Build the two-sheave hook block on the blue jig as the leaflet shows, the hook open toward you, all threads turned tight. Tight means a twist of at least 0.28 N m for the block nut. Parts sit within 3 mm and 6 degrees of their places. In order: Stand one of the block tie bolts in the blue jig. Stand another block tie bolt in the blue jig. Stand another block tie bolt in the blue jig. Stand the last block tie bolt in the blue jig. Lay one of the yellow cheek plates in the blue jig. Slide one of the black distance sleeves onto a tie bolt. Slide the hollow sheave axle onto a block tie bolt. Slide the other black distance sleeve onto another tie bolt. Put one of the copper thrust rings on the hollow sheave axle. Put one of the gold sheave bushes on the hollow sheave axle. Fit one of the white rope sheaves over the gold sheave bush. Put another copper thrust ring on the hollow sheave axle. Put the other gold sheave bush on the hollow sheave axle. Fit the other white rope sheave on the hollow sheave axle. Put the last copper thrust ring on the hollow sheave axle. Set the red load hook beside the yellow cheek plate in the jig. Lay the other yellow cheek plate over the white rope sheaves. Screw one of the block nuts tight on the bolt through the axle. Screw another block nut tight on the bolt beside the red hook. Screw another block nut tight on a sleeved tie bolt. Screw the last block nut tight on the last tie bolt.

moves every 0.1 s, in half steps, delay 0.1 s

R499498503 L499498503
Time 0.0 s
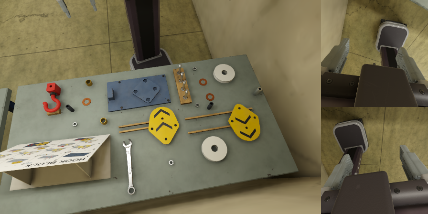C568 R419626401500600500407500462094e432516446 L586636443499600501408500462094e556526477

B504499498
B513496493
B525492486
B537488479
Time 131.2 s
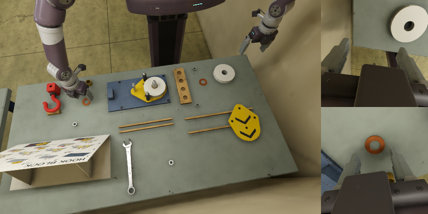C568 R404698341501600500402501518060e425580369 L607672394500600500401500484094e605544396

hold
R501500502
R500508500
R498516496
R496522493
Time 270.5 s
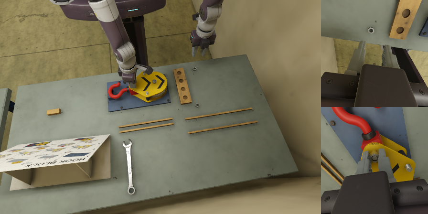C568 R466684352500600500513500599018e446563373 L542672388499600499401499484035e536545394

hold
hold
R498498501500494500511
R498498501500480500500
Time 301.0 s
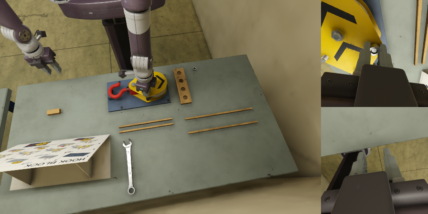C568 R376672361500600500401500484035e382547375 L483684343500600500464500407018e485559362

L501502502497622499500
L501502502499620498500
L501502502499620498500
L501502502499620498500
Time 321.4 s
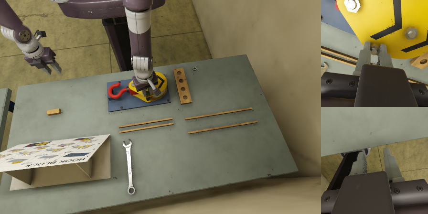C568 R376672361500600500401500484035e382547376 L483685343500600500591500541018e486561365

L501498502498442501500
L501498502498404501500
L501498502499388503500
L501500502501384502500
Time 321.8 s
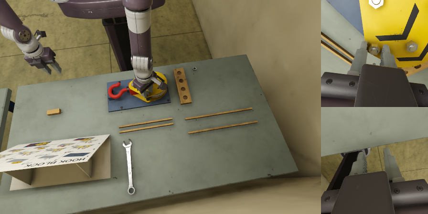C568 R376672361500600500401500484035e382547376 L483685343500600499560501580029e486561365

L502500504501382502500
L501498502500382500500
L501498502500384500500
L501498502499382503500
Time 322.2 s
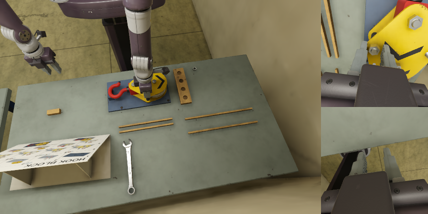C568 R376672361500600500401500484035e382547376 L483685343500600499478501597029e486561365

L501498502499384503500
L501498502501384502500
L501498502501384502500
L501498502501384502500
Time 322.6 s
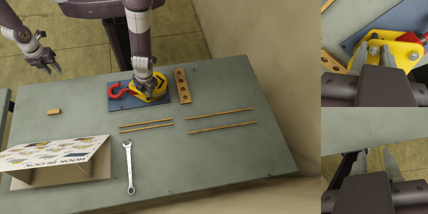C568 R376672361500600500401500484035e382547376 L483685343500600500407500537029e486561365

L501498502499384503500
L502500504499382503500
L502500504501382502500
L501498502501382502500
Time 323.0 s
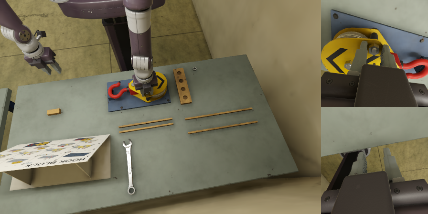C568 R376672361500600500401500484035e382547376 L483685343500600499407499463029e486561365

L501498502500382500500
L501498502498384501500
L501498502499384503500
L501498502499384503500
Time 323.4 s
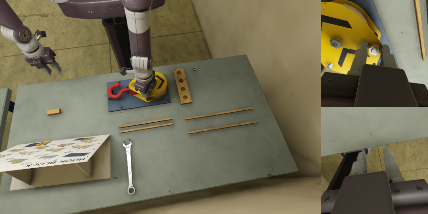C568 R376672361500600500401500484035e382547376 L483685343500600499467499405029e485561366

L501498502501384502500
L502498504501382502500
L502500504499382503500
L501500502498392501500
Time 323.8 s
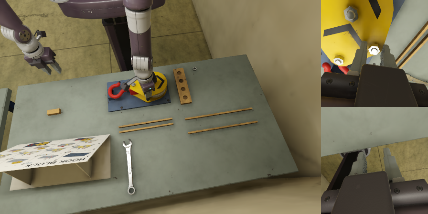C568 R376672361500600500401500484035e382547376 L483685343500600500551500414029e486561366

L501498502500430500500
hold
hold
hold
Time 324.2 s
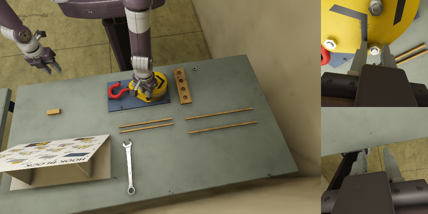C568 R376672361500600500401500484035e382547376 L483685343500600500581500442029e486561366

L501498502500506500471
L501498502500520500500
L501500502500556500500
L502500504499592498500
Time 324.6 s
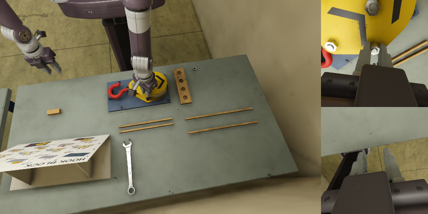C568 R376672361500600500401500484035e382547376 L483685343500600500574500433018e486561366

L502500504499608498500
L503500501499614498500
L503500501499616498500
L503500501499614498500
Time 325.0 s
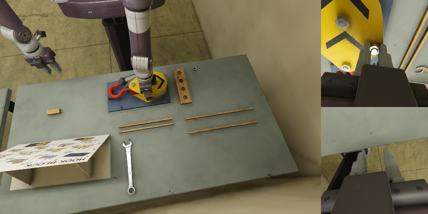C568 R376672361500600500401500484035e382547376 L483685343500600500492500400018e486561366

L503500501499612498500
L503500501499614498500
L503500501499614498500
L503500501499614498500
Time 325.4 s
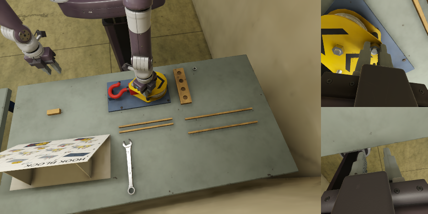C568 R376672361500600500401500484035e382547376 L483685343500600500421500438018e486561366

L503500501499614498500
L503500501499614498500
L503500501497614499500
L501500502497612499500
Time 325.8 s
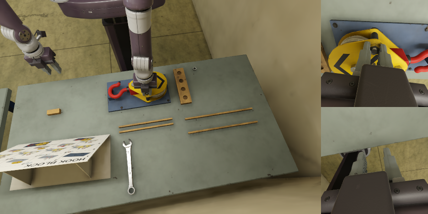C568 R376672361500600500401500484035e382547376 L483685343499600500401499517018e486561366

L501500502498612496500
L500500500498612496500
L500500500497614499500
L503500501497614499500
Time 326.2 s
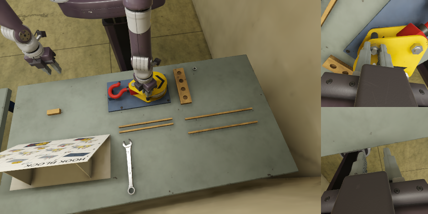C568 R376672361500600500401500484035e382547376 L483685343500600500438500578018e486562366

L501500502497614499500
L501500502499612498500
L501498502499612498500
L501498502497606499500
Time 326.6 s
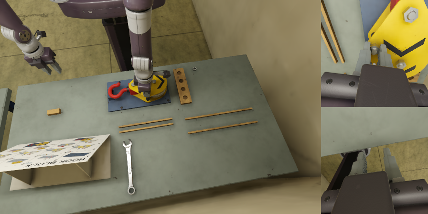C568 R376672361500600500401500484035e382547376 L483685343500600500526500597018e486562366

L501498502497568499500
L501498502497526499500
hold
hold
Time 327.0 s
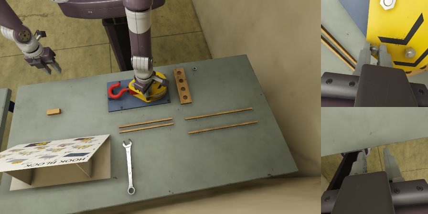C568 R376672361500600500401500484035e382547376 L483685343500600499552500585018e486562366

L501498502500520500500
L501498502500532500500
L501498502500526500500
hold
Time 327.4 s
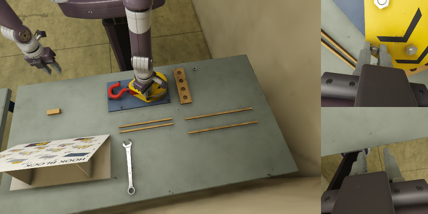C568 R376672361500600500401500484035e382547376 L483685343500600500563500578018e486562366

hold
L501498502500506500517
hold
hold
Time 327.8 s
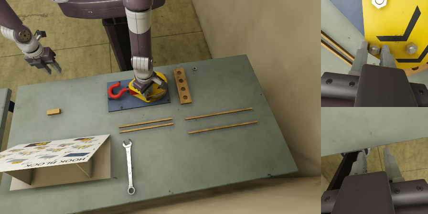C568 R376672361500600500401500484035e382547376 L483685343500600500564500577035e486562366

hold
hold
hold
L502480504498498501500
L505462506498492501500
